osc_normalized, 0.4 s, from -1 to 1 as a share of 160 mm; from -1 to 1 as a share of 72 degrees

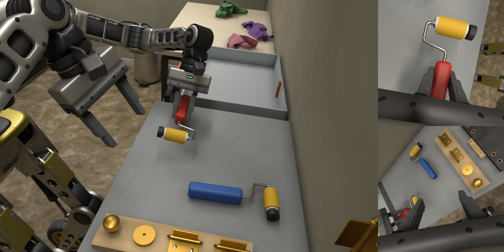R 417 -122 1079, 47 12 -88, -36 -88 -31, 69. L 469 145 927, -8 -44 -89, -99 -5 12, 28. Base. Camera 587 -510 1395, -11 79 -60, 98 19 7

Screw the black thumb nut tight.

[0.000, 0.000, 0.000, 0.000, 0.000, 0.000, -0.25, 0.024, 0.057, -0.209, 0.036, -0.082, -0.035, 0.99, 0.000, 0.000, 0.000]
